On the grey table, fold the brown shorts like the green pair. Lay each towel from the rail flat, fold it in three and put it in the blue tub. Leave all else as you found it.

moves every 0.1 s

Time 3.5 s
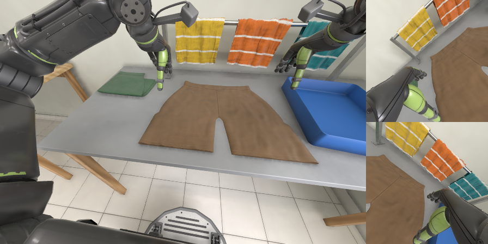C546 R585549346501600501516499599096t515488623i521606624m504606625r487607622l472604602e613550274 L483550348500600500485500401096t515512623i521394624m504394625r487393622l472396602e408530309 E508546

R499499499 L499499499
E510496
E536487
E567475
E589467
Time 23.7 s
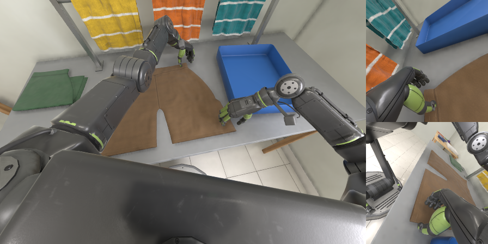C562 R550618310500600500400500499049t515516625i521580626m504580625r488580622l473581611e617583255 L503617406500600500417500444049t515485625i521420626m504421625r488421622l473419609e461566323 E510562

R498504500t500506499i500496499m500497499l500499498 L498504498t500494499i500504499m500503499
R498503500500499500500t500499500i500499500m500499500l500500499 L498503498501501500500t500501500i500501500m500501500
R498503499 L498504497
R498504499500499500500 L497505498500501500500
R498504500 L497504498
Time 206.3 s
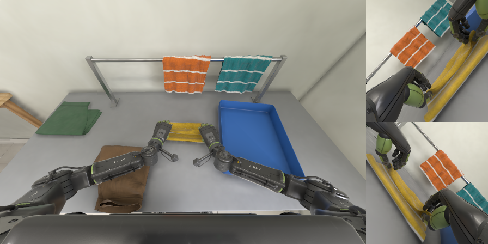C552 R526646343501578562467442574014t516534623i521563625m504564625r487564622l472564610e601609259 L477645349501579562464558427014t515465623i521437625m504436624r487436623l471436610e398609269 E500552

R499498498495500500500t499489502i500507501r500507499l501509500 L500498498496500500500t500512501i500492500r500493499l501492500
R500498498495500500500i500502500 L500499498495500500500t500504500i500498500
R500499498495500500500r500501500 L500499498495500500500
R499499498495500500500 L500498498495500500500t500499500
R500498498495500500500 L499498498495500500500
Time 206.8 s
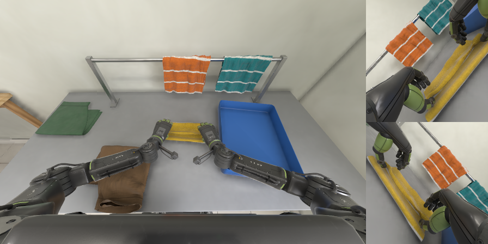C552 R525646342501584554467449579031t515523625i521570625m504570625r487571622l473573610e601608261 L477645348501584554464551422032t515477624i521430625m504430625r487430622l472428610e397607271 E500552

R500498499496500500500 L499499498496500500500
R500498499497500500500 L500499498497500500500
hold
R500499499
hold
hold
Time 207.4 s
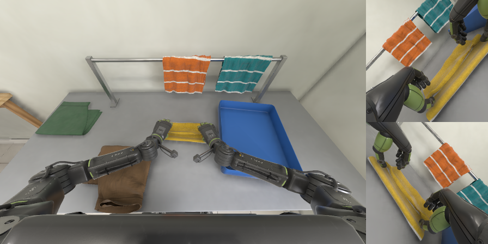C552 R526645342501587550467453582031t515523625i521570625m504570625r487570622l473573610e602607263 L477645348501586550464547420031t515476624i521430625m504430625r487430622l472428610e397606272 E500552

hold
R499498501498500500500 L500498500497500500500
R499496502495500500500 L501496501495500500500e500493510
R498495503492500500500 L502495501493500500500
R498495504490500500500 L503495501490500500500
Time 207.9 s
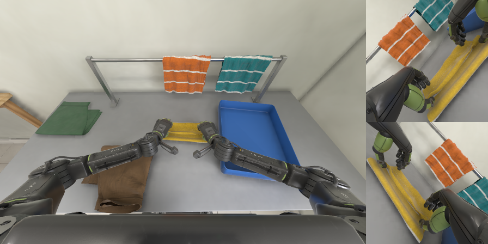C552 R525644343500591542467460586031t515523625i521570625m504570625r487570622l473573610e601605266 L477645348501591542464540415031t515476624i521430625m504430625r487430622l472428610e397604276 E500552

R498495505489500500500 L504494502489500500500
R498495505488500499500 L503495503488500500500
R497495505488500500500 L503496503487500500500
R497496505487500500500 L503496503487500500500
R497497506485500500500 L503497503486500500500
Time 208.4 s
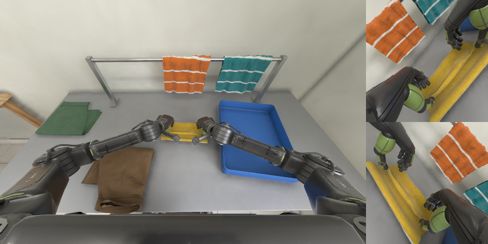C552 R524643345501598519467482593031t515523625i521570625m504570625r487570622l473573610e599600275 L479643349501598519464518408031t515476624i521430625m504430625r487430622l472428610e400599284 E500552

R496498506485499500500e493487521 L503498503485500500500
R497499505487499500500e493488518 L504499504486501500500
R497500505487499500500 L503500504487502500500
R497501504486498500500 L503501504487502500500
R497502504487498500500 L502502504487501500500
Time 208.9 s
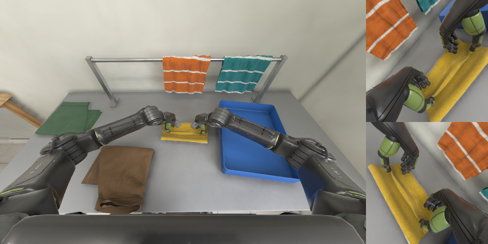C552 R522644347500600492465507593031t515523625i521570625m504570625r487570622l473573610e595595285 L481644350500600493462493408031t515476624i521430625m504430625r487430622l472428610e404594291 E500552

R498503504487499500500 L502503503487501500500
R499504502488499500500 L501504502488501500500
R499504501491499500500 L501504501490501500500e509494509
R500503500494500500500 L499504500493500500500
R500501499497500500500
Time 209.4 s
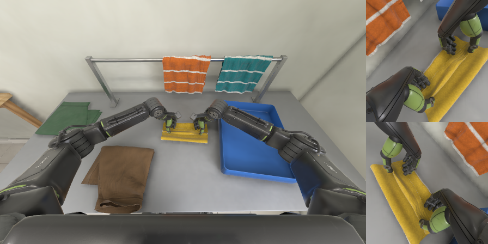C552 R522646348500597475464524590031t515523625i521570625m504570625r487570622l473573610e590593289 L481647351500597474461476411031t515476624i521430625m504430625r487430622l472428610e409591296 E500552

R500500499499500500500
L500499499
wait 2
L500499499
R500499496 L500499496
R500499493 L500499493
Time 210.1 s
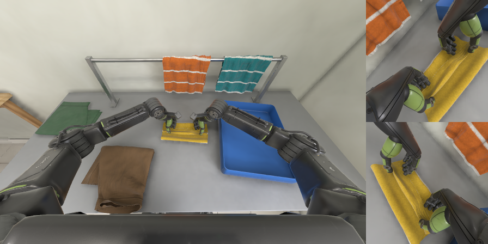C552 R521647347500597474464524590031t515523625i521570625m504570625r487570622l473573610e590593289 L482647350500597474461476411031t515476624i521430625m504430625r487430622l472428610e409591296 E500552

R500499490 L499499491
R500499487 L499499488
R499499485 L500499486
R499499484 L499499485
R500499484 L499499484
